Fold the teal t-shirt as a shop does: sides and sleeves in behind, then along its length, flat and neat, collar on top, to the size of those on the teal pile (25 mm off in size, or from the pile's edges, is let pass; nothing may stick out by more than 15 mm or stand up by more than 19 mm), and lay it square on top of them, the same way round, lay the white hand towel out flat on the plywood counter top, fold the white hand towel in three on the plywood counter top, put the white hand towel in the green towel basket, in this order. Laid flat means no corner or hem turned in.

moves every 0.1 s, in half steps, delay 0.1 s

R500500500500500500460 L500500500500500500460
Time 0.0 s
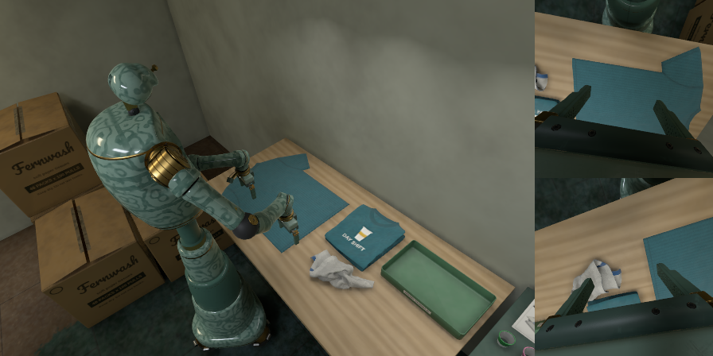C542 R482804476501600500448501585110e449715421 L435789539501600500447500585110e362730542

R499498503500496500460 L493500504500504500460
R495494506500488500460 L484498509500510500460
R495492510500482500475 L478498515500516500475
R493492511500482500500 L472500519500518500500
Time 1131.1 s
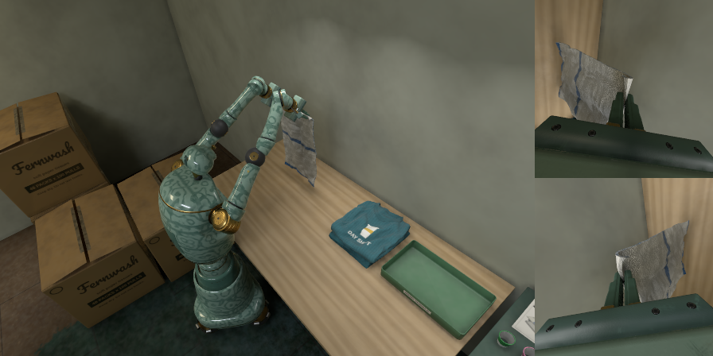C542 R519726596556573539440568458005e455730529 L490725639557572540559431542005e404731603

R521500514509500487500 L517504514509500487500
R519502513510500486500 L519504513510500486500
R516502512512500484500 L516502510510500486500
R518502511514500483500 L518504509512500484500
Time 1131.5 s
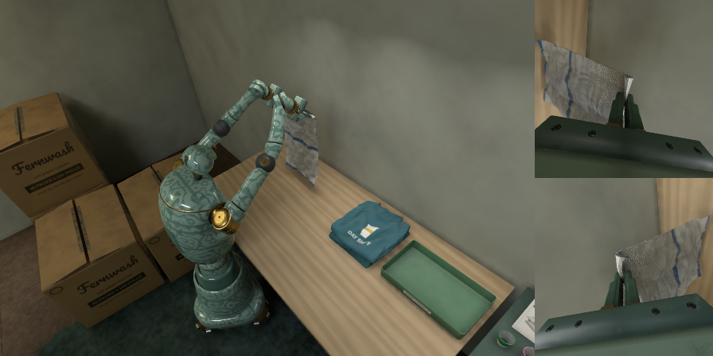C542 R524726600563564544448577464005e466738525 L494726642563563545551422536005e404738613

R521506514514500483500 L521506514513502481500
R522508516513500481500 L522508516513502481500
R520508517514500479500 L519510515513500481500
R521510514516500478500 L521510512514500479500
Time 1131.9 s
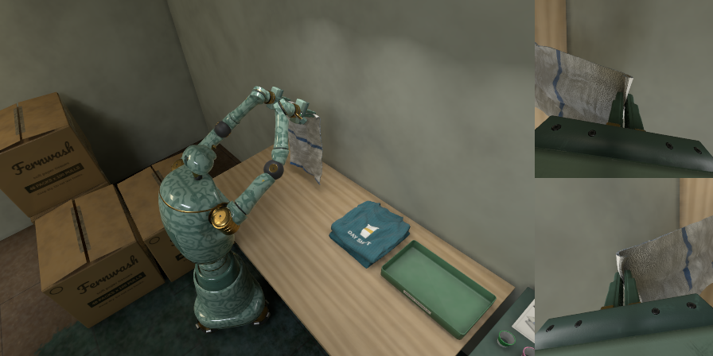C542 R528728603572549550460587472005e473745521 L499728645571549551540413528005e403746621

R521512514516500478500 L521512514514500479500
R521512514516500478500 L521514514514500479500
R521512514516500478500 L521514514516502478500
R521516514514500479500 L519516515516502478500
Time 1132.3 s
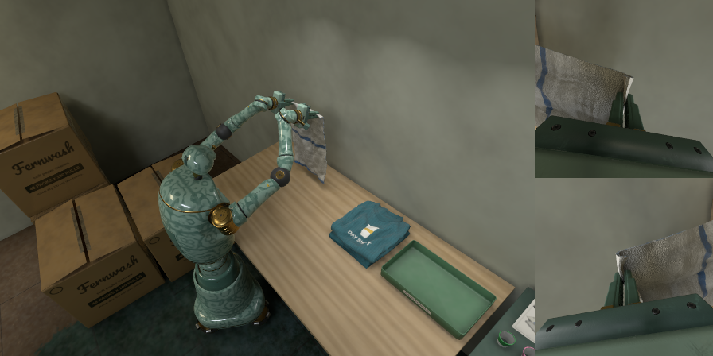C542 R534731607578531554475595483005e479754517 L504731648578531555525405518005e401755628

R521520514512500479500 L521520514513502481500
R522524516513498481500 L521524514511500482500
R519528513512498484500 L519528513512500484500
R513530509510500486500e511528488 L513530509510500486500
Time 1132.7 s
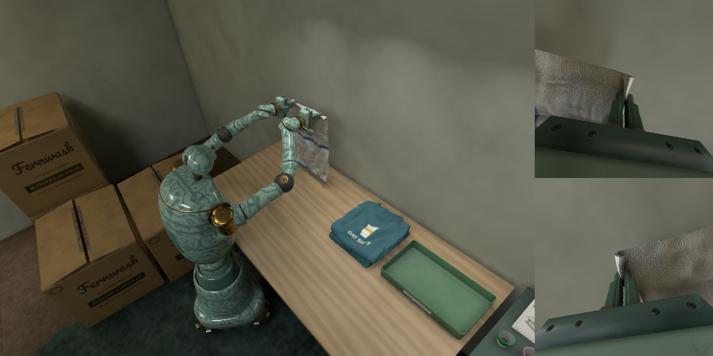C542 R539737610581514557488599492005e482761515 L508737652581515557512401509005e400762631

R500530500503500497500 L500530500503500495500
R489530491494500508500 L487532493494500506500
R478530484490500514500 L476530484490500514500
R470532478488500514500 L470532478490500516500e486502515
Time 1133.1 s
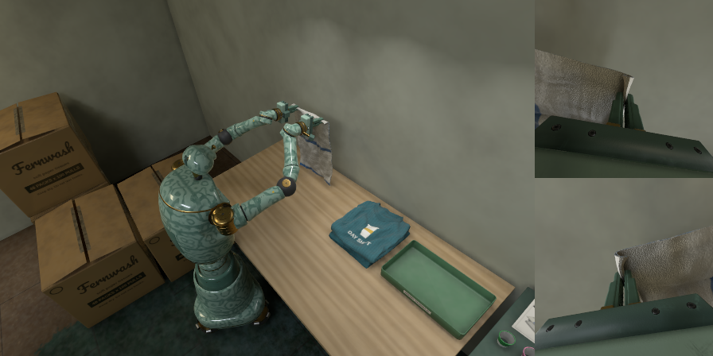C542 R537744609580518557485598490005e484764513 L507744651580518556515402511005e399767633

R465534475488500516500 L465532475489500518500e489502512
R463530474488500516500 L463530474489500518500e487506512
R460526473488500516500 L463526474488500516500
R462526472487502519500 L463526474486498517500
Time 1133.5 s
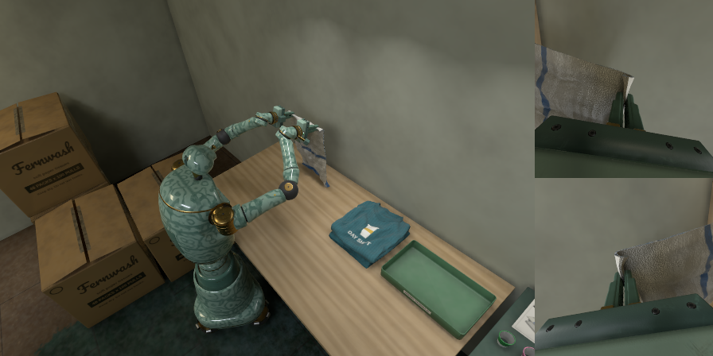C542 R529751603577532555474595481005e486767509 L499751645578532554526405519005e396768636

R462522472487502519500 L460524473487498519500
R458520471488500516500 L457522469489500518500
R457520469488500516500 L457520469488500516500
R457520469487500519500 L457520469486500517500
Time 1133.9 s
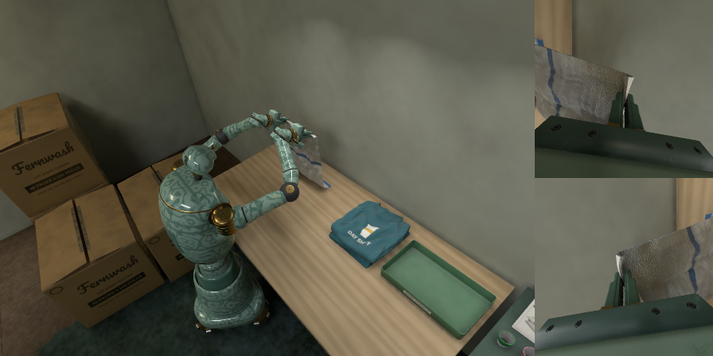C542 R520756597573546551462589474005e487767507 L490757639573546551538411527005e394768638

R457520469487500519500 L457520469487500519500
R457522469488500516500e504486484 L458522471489500518500
R460524471490500516500e503488489 L460524471488500516500
R460524473490500514500 L461526470490498514500
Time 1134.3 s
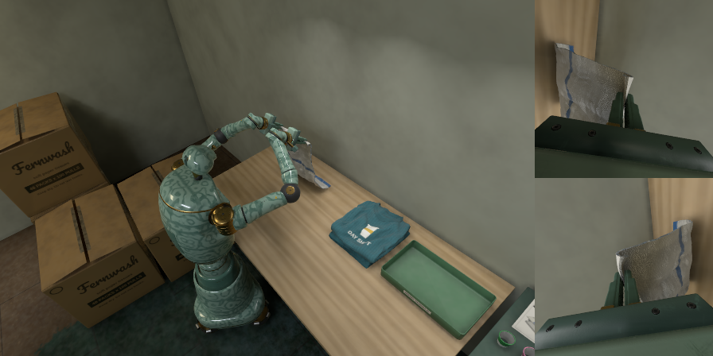C542 R511762591566558547452581467005e488765504 L481762633566559546548419534005e392768639

R461526474490500514500 L463526474491498513500
R463526474490500514500 L463526474490500514500
R465526473491500513500 L463524474490500514500
R465526473491500513500 L465524475491500513500
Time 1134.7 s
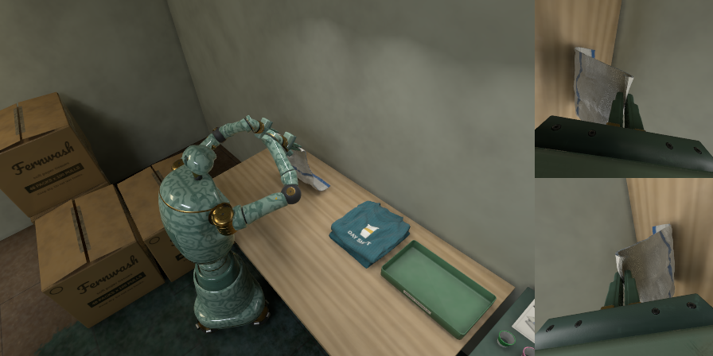C542 R503768585560567543445574461005e488764501 L473768627560568542555427539005e389766641

R467526475491500511500 L468526477491500511500
R468526477491500511500 L468528477491500511500
R468524478493500511500 L468526478493500511500
R468524478493502511500 L468524478493500511500
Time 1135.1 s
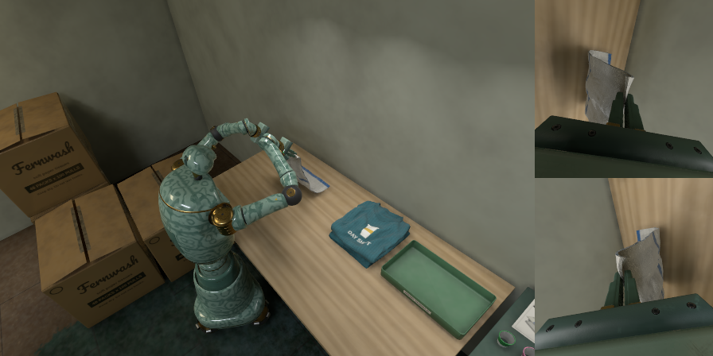C542 R496774580555574538439567457005e489763497 L466774622554575538561434543005e387765643

R471524480493502511500 L471524480493500511500
R473524481493500511500 L473524481493500511500
R473524481492500509500 L473522481494500508500
R476522482494500508500 L476520482494500508500
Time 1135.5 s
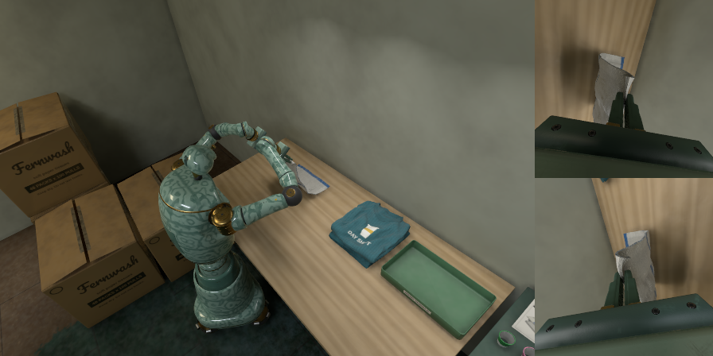C542 R490780576550580534434560454005e489761495 L460780618549580535565440546005e384764644

R476520484494500508500 L476520484494500508500
R478520484494500508500 L478520484494500508500
R481518485496498508500 L481518485496500508500
R484516488495500506500 L483516486495500506500
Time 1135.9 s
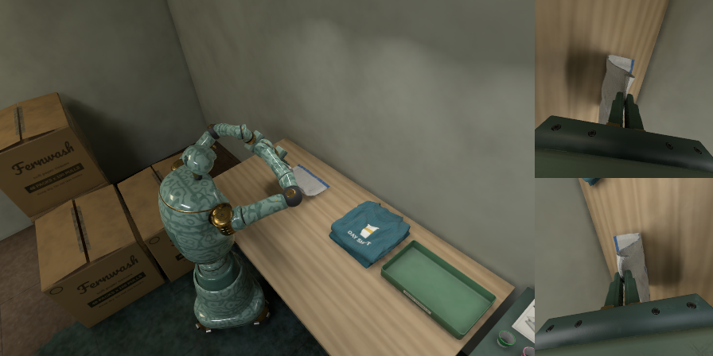C542 R485784573545584531432555452005e490761493 L455784614544584531569446548005e383763645

R489508493497500503500 L489510493497500503500
hold
hold
R499500498 L499498498
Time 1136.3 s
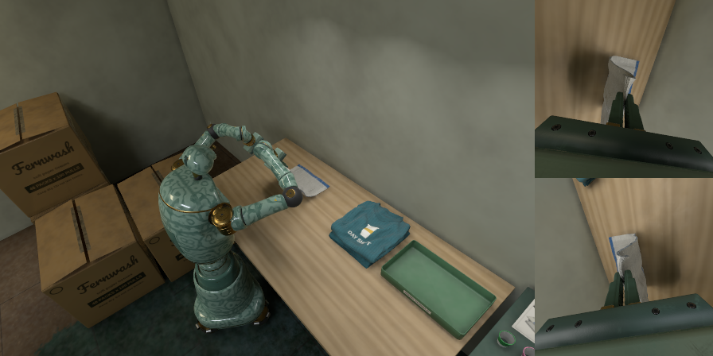C542 R484785572544585530431553451005e490761493 L454786614543585530569447549005e382763645

hold
hold
hold
hold
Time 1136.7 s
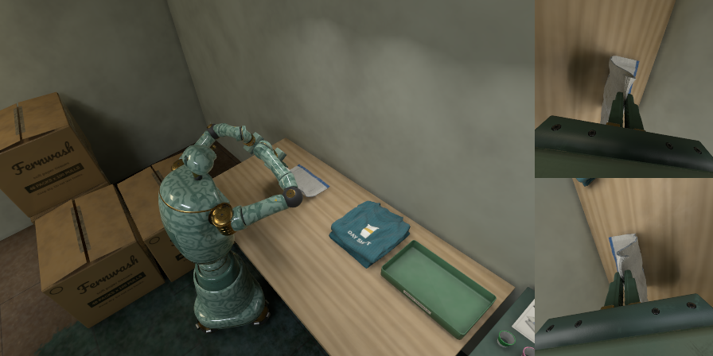C542 R484786572544585530431553451005e490761493 L454786614543585530569447549005e382763645

hold
hold
hold
hold
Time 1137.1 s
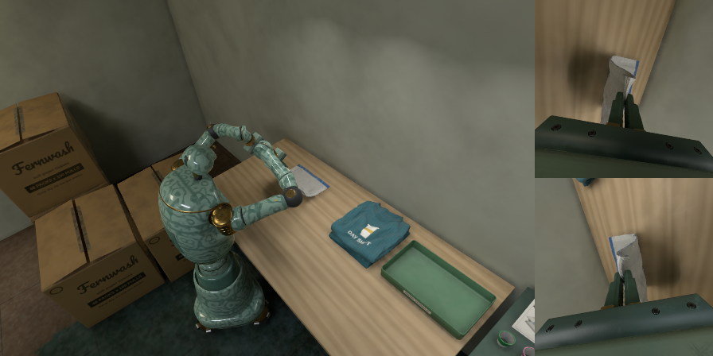C542 R484786572544585530431553451005e490761493 L454786614543585530569447549005e382763645

hold
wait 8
R489516493497500505500 L489516493497500503500
R478534484496500508500e503516497 L479534486496500508500e495518506
R471546480494500508500e505522494 L471546480495500510500
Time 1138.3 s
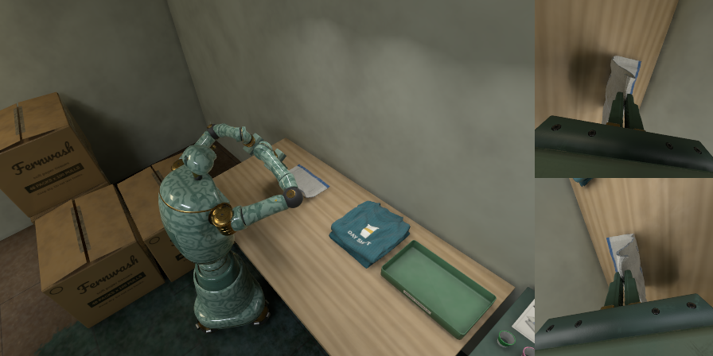C542 R482789570541586529429550450005e490763492 L452790612541586529571450550005e382765646

R468554477493500511500e504522492 L470552476493500511500
R463562474491500513500e504526492 L465560475491500511500
R461564474491500513500 L463566474491500513500
R462570472490500514500 L462570472490500516500
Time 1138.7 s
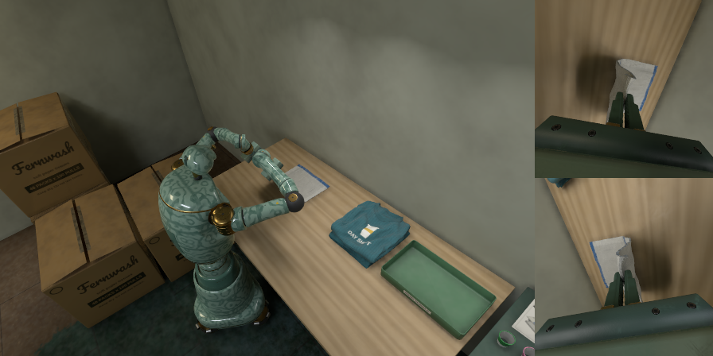C542 R474803565534591524426541448005e491768491 L445803607534591524574459553005e381770647

R462570472490500516500 L463568474490500516500
R463568474488500516500 L465566475490500516500
R466564477488500516500 L465566475488500516500
R470560478490500516500e499542498 L468560478490500514500e496544499
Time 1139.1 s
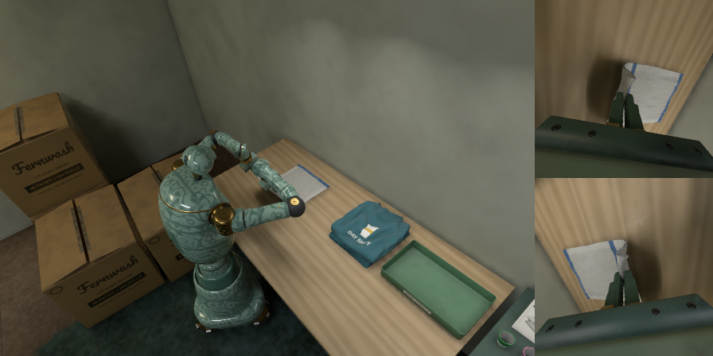C542 R467818560523596516422528445005e491776490 L437818601523596517578472555005e380777648

R473552481491500513500e499540496 L473552481491500511500
R478544484493500511500e497530499 L478544484491500511500
R481534487494500508500e497524499 L481536487493500511500
R489520493495500506500 L489520493
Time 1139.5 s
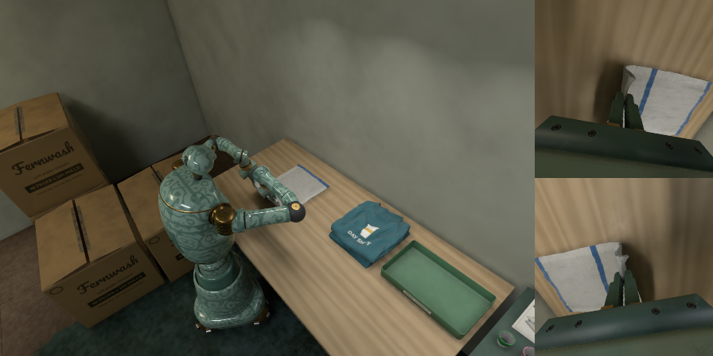C542 R462829556515598511419518444005e491783489 L432829598514598511580482557005e379785647

L497504497
hold
hold
hold
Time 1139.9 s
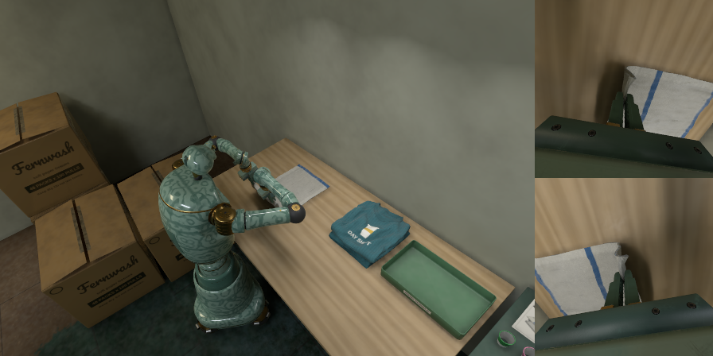C542 R461829556514599510419517443005e491784489 L432829598514598510580483557005e379786647

hold
hold
hold
B495500500
B483500500
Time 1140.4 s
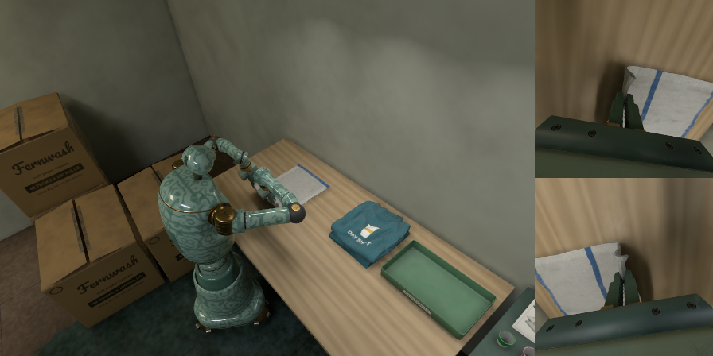C542 R461830556514599510419517443005e490784489 L432830598514599510580483557005e378786647

B468500500
B455500500
B448500500
B447500500
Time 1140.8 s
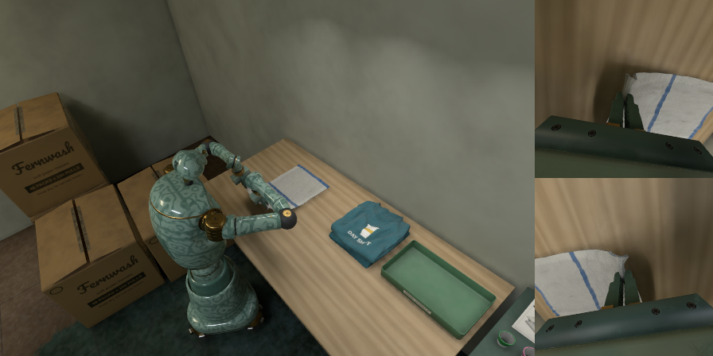C542 R446829545514599510419517443005e476784478 L417829587514598510580483557005e364786637

B452500500
B462500499
B476500499
hold
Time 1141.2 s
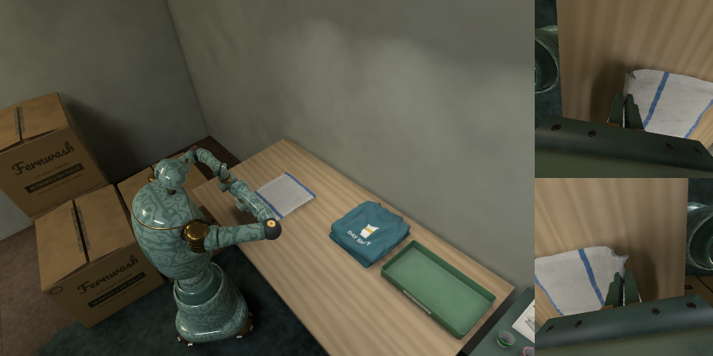C542 R432829535514598510419518444005e462784468 L402829576514598511580482557005e350786627

hold
hold
hold
hold
